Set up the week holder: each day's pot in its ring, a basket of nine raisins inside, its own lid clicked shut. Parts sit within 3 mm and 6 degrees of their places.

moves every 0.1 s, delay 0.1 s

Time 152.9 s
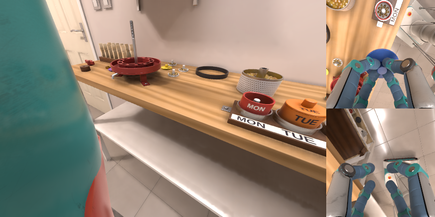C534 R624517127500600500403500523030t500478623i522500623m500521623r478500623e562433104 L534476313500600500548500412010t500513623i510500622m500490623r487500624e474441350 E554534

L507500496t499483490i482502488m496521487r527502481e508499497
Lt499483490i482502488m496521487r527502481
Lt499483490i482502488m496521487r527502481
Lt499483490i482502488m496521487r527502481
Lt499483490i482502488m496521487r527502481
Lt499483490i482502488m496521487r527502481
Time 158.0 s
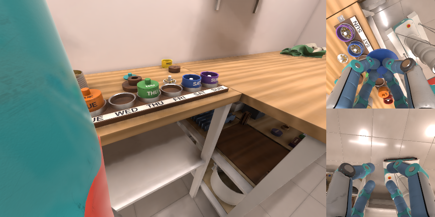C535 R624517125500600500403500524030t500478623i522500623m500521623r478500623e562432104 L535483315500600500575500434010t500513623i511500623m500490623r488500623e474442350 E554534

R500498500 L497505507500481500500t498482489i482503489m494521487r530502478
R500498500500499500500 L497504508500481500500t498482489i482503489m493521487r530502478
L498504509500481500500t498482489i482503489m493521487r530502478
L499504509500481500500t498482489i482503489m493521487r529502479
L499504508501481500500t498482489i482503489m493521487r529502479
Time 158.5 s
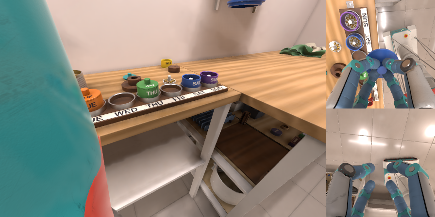C535 R625517126500600500403500523030t500478623i522500623m500521623r478500623e563433104 L535486319500600500594500465010t500513623i511500623m500490623r488500623e471443351 E554534

L498503508501481500500t498482489i482503489m493521487r530502478
L498502508500481500500t498482489i482503489m493521487r530502478
L498502509500481500500t498482489i482503489m493521487r530502478
L497503508500481500500t498482489i482503489m493521487r529502478e493498501
L495503505500482500500t498482489i482503489m493520487r529502478e492497501
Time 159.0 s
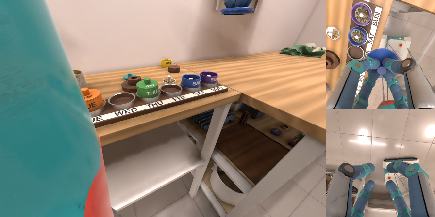C535 R625517126500600500403500523030t500478623i522500623m500521623r478500623e563433104 L534488324500600500600500500010t500513623i511500623m500490623r488500623e468443352 E554534

L494503503500482500500t498482489i482503489m493520487r530502478e492498501
L493504502500481500500t498482489i483503489m493520487r530502478
L493505502500481500500t498482489i483503489m493520487r529502478
L494506502500481500500t498482489i483503489m493520487r529502478
L494506502500482500500t498481489i483503489m493520487r529502478
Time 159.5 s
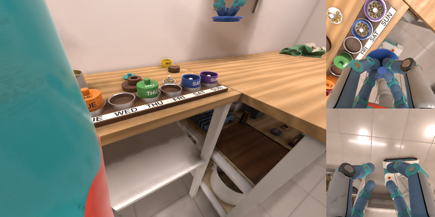C535 R625517126500600500403500523030t500478623i522500623m500521623r478500623e563433104 L531491326500600500594500534010t500513623i511500622m500490623r488500623e464443352 E554534

L495506502500482500500t498481489i483503489m493520487r530502478
L495506502500481500500t498482489i483503489m493520487r529502478
L495506502500481500500t498481489i483503489m493520487r529502478
L495506503500481500500t498481488i483503489m493520487r530502478
L496506504500481500500t498481489i483503490m493520488r530502479
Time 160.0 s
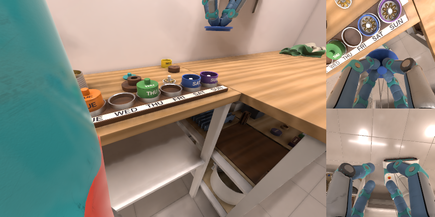C535 R625517126500600500403500523030t500478623i522500623m500521623r478500623e563433104 L528496328500600500574500567010t500513623i511500622m500490623r488500623e461444353 E554534

L496506504500481500500t498481489i483503490m493520488r529502479
L496506503500482500500t498481489i483503490m493520488r529502479
L496507503500482500500t498481489i483503490m493520488r530502478
L496507504500481500500t498481488i483503489m493520487r530502477
L497507504500481500500t498481488i483503489m493520487r530502477
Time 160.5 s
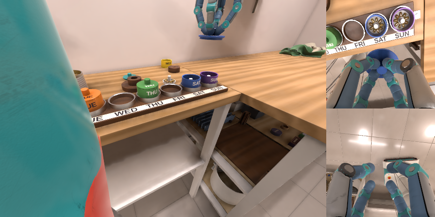C535 R625517126500600500403500523030t500478623i522500623m500521623r478500623e563433104 L526500329500600500550500587010t500513623i511500623m500490623r488500623e459445354 E554534

L497506504500481500500t498481488i483503489m493520487r530502477e496499500
L497506504500481500500t498481488i482503489m493521487r530502478e496499500
L497506504500482500500t498481488i482503489m493521487r530502478e497500500
L496508504500482500500t498481488i482503489m493521487r530502478
L496507504500481500500t498481488i482503489m493521487r530503478
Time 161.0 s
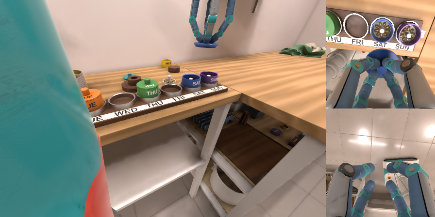C535 R625517126500600500403500523030t500478623i522500623m500521623r478500623e563433104 L525504332500600500517500599010t500513623i511500622m500490623r488500623e457445354 E554534

L497507504500481500500t498481488i482503489m493521487r530503478
L497507504500481500500t498481488i482503489m493521487r530503478
L497506503500484500500t498481488i482503489m492521487r530503478
Lt498481488i482503489m492521487r530503478
L500500500500498500500t498481488i482503489m492521487r530503478
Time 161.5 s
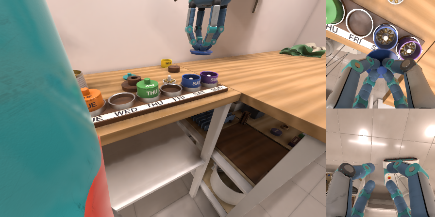C535 R625517126500600500403500523030t500478623i522500623m500521623r478500623e563433104 L524508334500600500485500599010t500513623i511500622m500490623r488500623e455446354 E554534

Lt498481488i483503489m492521487r530503478
Lt498481488i483503489m492521487r530503478
L499500500501497500500t498481488i483503489m492521487r530503477
L498503502501490500500t498481488i483503489m492521487r530503477
L497506504500484500500t498481488i483503489m492521487r530503478
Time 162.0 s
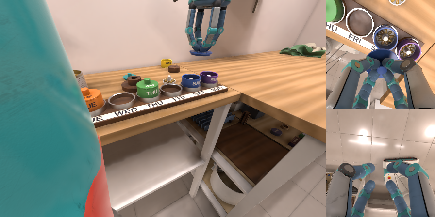C535 R625517126500600500403500523030t500478623i522500623m500521623r478500623e563433104 L524508334500600500481500598010t500513623i511500622m500490623r488500623e455446354 E554534

L496508504500482500500t498481488i483503489m492521487r530503478
L497509504500481500500t498481488i483503489m492521487r530503477
L497509504500481500500t498481488i483503489m492521487r530503477
L497509504500481500500t498481488i483503489m492521487r530503477
L497509504500482500500t498481488i483503489m492521487r530503477
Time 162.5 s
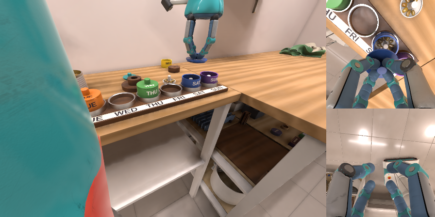C535 R625517126500600500403500523030t500478623i522500623m500521623r478500623e563433104 L522514337500600500446500584010t500513623i511500622m500490623r488500623e453448355 E554534

L498509504500482500500t498481488i483503489m492521487r530503477
L498509504500481500500t498481488i483503489m492521487r530503477e500500500
L498510503500482500500t498481488i483503489m493521487r530503477
L498509503500483500500t498481488i483503489m493521487r530503477
L498508502500487500500t498481488i483503489m493521487r530503477
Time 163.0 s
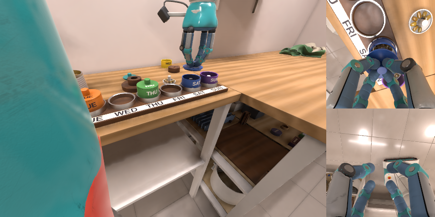C535 R625517126500600500403500523030t500478623i522500623m500521623r478500623e563433104 L521519339500600500423500564010t500513623i511500622m500490623r488500623e453449355 E554534

Lt498481488i483503489m493521487r530503477
L499500499500498500500t498481488i483503489m493521487r530503477
L500499499t498481488i483503489m493521487r530503477
Lt498481488i483503489m493521487r530503477
L500501500t498481488i483503489m493521487r530503477
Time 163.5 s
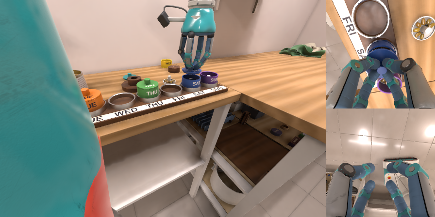C535 R625517126500600500403500523030t500478623i522500623m500521623r478500623e563433104 L521521339500600500418500557010t500513623i511500622m500490623r488500623e453450355 E554534

L501506500t498481488i483503489m493521487r530503477
L502510500t498481488i483503489m493521487r530503477
L501509500t498481488i483503489m493521487r530503477
L500507500t498481488i483503489m493521487r530503477
L499508500t498481488i483503489m493521487r530503477
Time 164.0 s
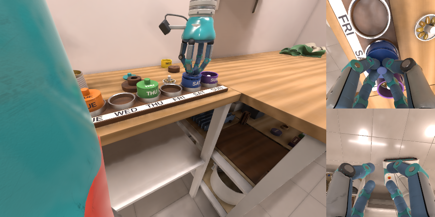C535 R625517126500600500403500523030t500478623i522500623m500521623r478500623e563433104 L522525339500600500418500557010t500513623i511500622m500490623r488500623e454452356 E554534

L499509500t498481488i483503489m493521487r530503477
L499513500500500500500t498480488i480503487m493523485r530503477
L499515500t500478486i472500479m500530477r531500478
L499515500i472500478r531500477
L499512500m500530477
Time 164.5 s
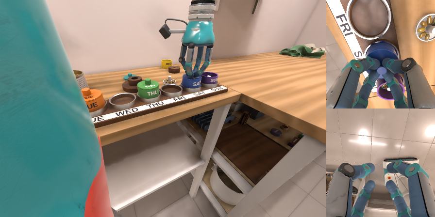C534 R625518126500600500403500523030t500478623i522500623m500521623r478500623e563433105 L522527339501600501418500557009t500513623i510500622m500490623r488500623e455453357 E554534

L499506500i472500479
L499500500
L499496500
L499493500
L499493500t500482490i478500485m500525483r526500483
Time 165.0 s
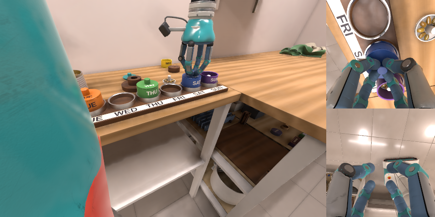C535 R625517126500600500403500523030t500478623i522500623m500521623r478500623e563433104 L521526339500600501418500557009t500513623i510500622m500491623r488500623e454452356 E554534

Lt500484491i480500487m500522485r524500485
hold
hold
L500502499
L500505499
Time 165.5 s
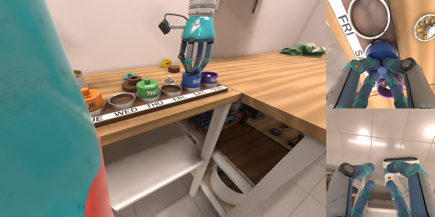C535 R625517126500600500403500523030t500478623i522500623m500521623r478500623e563433104 L521525339500600500418500557010t500513623i510500622m500490623r487500623e454452356 E554534

L500504499499500500500
hold
Lt500481489i477500485m500525483r527500482
Lt500479487i475500482m500528480r530500479
Lt500483490i479500486m500523485r525500484
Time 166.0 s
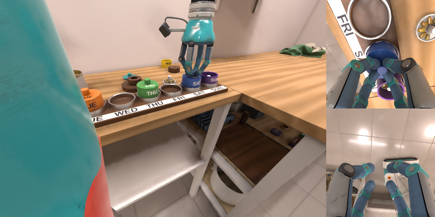C535 R625517126500600500403500523030t500478623i522500623m500521623r478500623e563433104 L522526339500600500418500557009t500513623i510500622m500490623r487500623e454453356 E554534

Lt500494497i492500496m500508496r509500496
L500498500500500500500t500501500i501500500m500499500r499500500
Lt500502500i502500500m500498500r498500500
Lt500503500i503500500m500497500r497500500
Lt500504499i504500499m500496499r497500499
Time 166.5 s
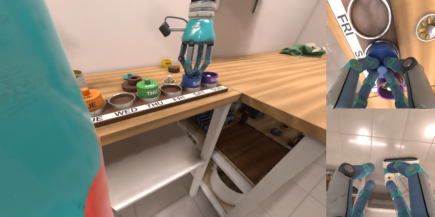C535 R625517126500600500403500523030t500478623i522500623m500521623r478500623e563433104 L522526339500600500418500557014t500516623i512500623m500488623r485500624e454453356 E554534

L500497499t500512499i513500500m500486499r488500499
L500490500500501500500t500519500i520500501m500479500r481500500
L500484501500504500500t500524501i526500501m500473501r475500500
L499483508500510500500t500518500i522500500m500478500r479500500
L498486514499516500500m500486500
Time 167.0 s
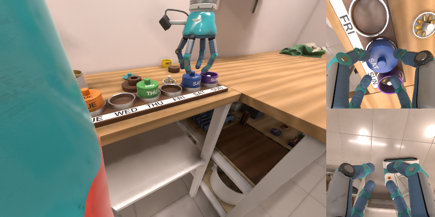C535 R625517126500600500403500523030t500478623i522500623m500521623r478500623e563433104 L522522339500600500420500560060t500538624i534500624m500465624r464500624e454451356 E554534

L498491519499519500500r494500500
L498496520499520500500t500501500i503500500
L498498521499520500500
L498499520499519500500e497500500
L499500519500519500500e499500500
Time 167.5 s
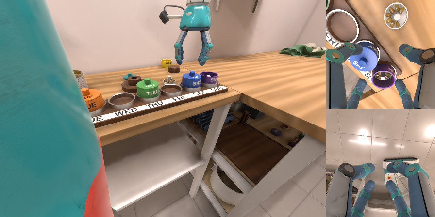C535 R625517126500600500403500523030t500478623i522500623m500521623r478500623e563433104 L521519350499600498446502584075t500545623i545500623m500456623r455500623e451451356 E554534

L499500519500520500500e500501500
L499501519499520500500
L499501519499519500500
L499501518500519500500
L499500517500520500500
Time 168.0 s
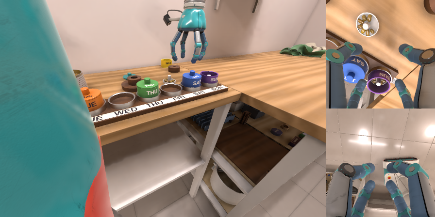C535 R625517126500600500403500523030t500478623i522500623m500521623r478500623e563433104 L521519360498600497479503598076t500545623i545500623m500456623r455500623e451452356 E554534

L499500517500520501500
L499500517499520501500
L499500517499520500500
L498500516500519500500
L497501516500519501500
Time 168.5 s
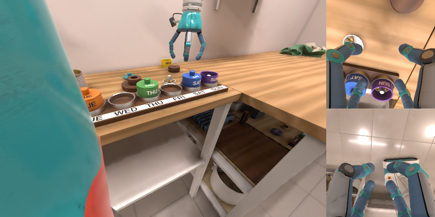C535 R625517126500600500403500523030t500478623i522500623m500521623r478500623e563433104 L520520370496600497519504598076t500545623i545500623m500456623r455500623e453454356 E554534

L497501517500520501500
L498501517500520501500
L497500516500519501500
L497500516500519501500
L496501516500520500500
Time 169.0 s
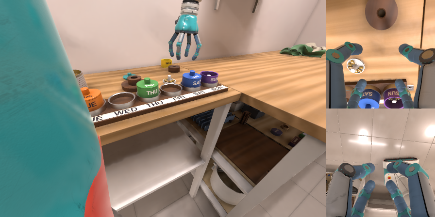C535 R625517126500600500403500523030t500478623i522500623m500521623r478500623e563433104 L519521378493600498549505587076t500545623i545500623m500456623r455500623e455456357 E554534

L495502516500520500500
L495502516500519501500
L495502515501519501500
L494502515501520501500
L493502516500520501500
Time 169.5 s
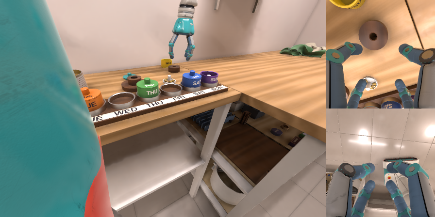C535 R625517126500600500403500523030t500478623i522500623m500521623r478500623e563433104 L516523387491600501577506564076t500545623i545500623m500456623r455500623e456458357 E554534

L493502516500520501500
L493502516501519501500
L492502516501519501500e500500500
L492502516501520500500e501499501
L492501516501520500500
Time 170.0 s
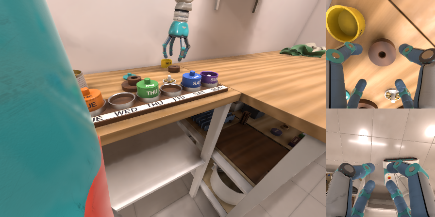C535 R625517126500600500403500523030t500478623i522500623m500521623r478500623e563433104 L512525396490599505594508533076t500545623i545500623m500456623r455500623e457460357 E554534

L491502517501519501500
L491502517500519501500
L491502517500520501500
L490501518501520500500
L489501519501519500500
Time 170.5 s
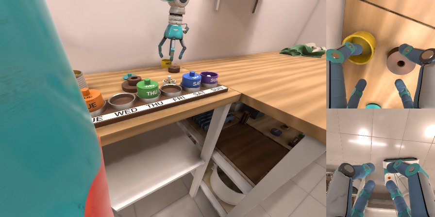C535 R625518126500600500403500523030t500478623i522500623m500521623r478500623e563433104 L508526405491599509600509497076t500545623i545500623m500456623r455500623e456461357 E554534

L489501520501519500500
L491501517501517501500
L493500513501513501500
L496499507501507500500
hold
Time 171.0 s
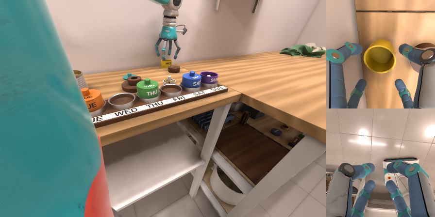C535 R625518126500600500403500523030t500478623i522500623m500521623r478500623e563433104 L503527414494599512594510468076t500545623i545500623m500456623r455500623e456463357 E554534

hold
hold
L500507502t500495500i495500500m500505500r505500500
L501514503
L501517502t500495500i495500500m500505500r505500500
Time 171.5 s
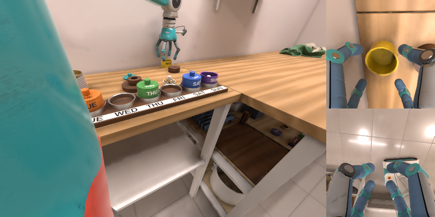C534 R625518126500600500403500523030t500478623i522500623m500521623r478500623e563433104 L504529415494599513594510468071t500542623i543500623m500458623r457500623e457464357 E554534

L500513501t500495500i495500500m500505500r505500500
L499507499t500495500i495500500m500505500r505500500
L499503499t500495500i495500500m500505500r505500500
Lt500495500i495500500m500505500r506500500
Lt500495500i495500500m500505500r506500500
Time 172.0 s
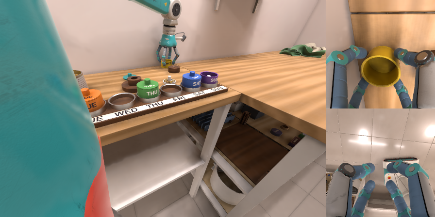C535 R625518126500600500403500523030t500478623i522500623m500521623r478500623e563433104 L504535415494599513594510468057t500535623i536500623m500464623r464500624e458467357 E554534

Lt500499500i495500500m500501500r501500500
Lt500497499i496500499m500505499r505500499
L500494500t500492497i488500496m500513496r513500496
L500490500t500486496i481500494m500520494r521500493
L500485500t500485495i480500493m500522492r522500492
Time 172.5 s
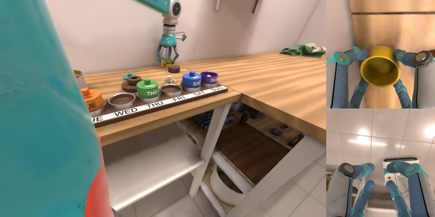C535 R625518126500600500403500523030t500478623i522500623m500521623r478500623e563433104 L504533416494599513594510468053t500533623i533500623m500467623r467500623e458466357 E554534

L499484499m500521493
L499486499
L499489500
L499493500
hold
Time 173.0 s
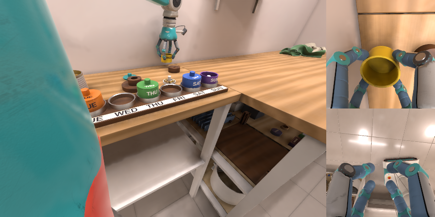C535 R625518126500600500403500523030t500478623i522500623m500521623r478500623e563433104 L504527415494599513594510468052t500532623i533500623m500467623r467500623e457464357 E554534

hold
hold
L503496492
L508492483
L514486470500502500500
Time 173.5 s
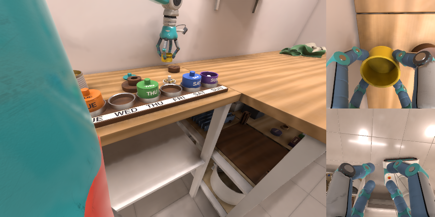C535 R625517126500600500403500523030t500478623i522500623m500521623r478500623e563433104 L505526412494599513594510468052t500532623i533500623m500467623r467500623e456462357 E554534

L518482459499504500500
L520480454499506500500
L522479453500507500500
L523478453500507500500
L522478453500506500500e506487498
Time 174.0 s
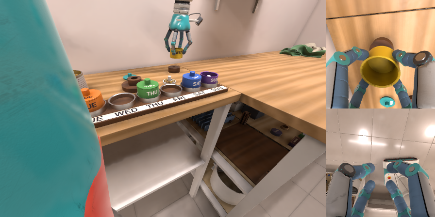C535 R625517126500600500403500523030t500478623i522500623m500521623r478500623e563433104 L515517391495599513591510459052t500532623i533500623m500467623r467500623e452457357 E554534

L521478456499506500500e507486497
L518480461499505500500
L513485472500503500500
L508491482500502500500
L504496491
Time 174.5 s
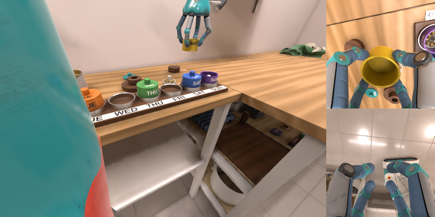C534 R625517126500600500403500523030t500478623i522500623m500521623r478500623e563433104 L525508372496599514587510452052t500532623i533500623m500467623r467500623e455451356 E554534

hold
hold
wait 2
R499499501 L498499501
B494499500
B483499500
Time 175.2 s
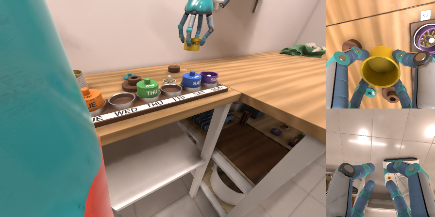C535 R625517126500600500403500523030t500478623i522500623m500521623r478500623e563433104 L525508371496599513587510451052t500532623i533500623m500467623r467500623e456450355 E554534

B472499497
B462500492
B453501490
B445501490
B438502491
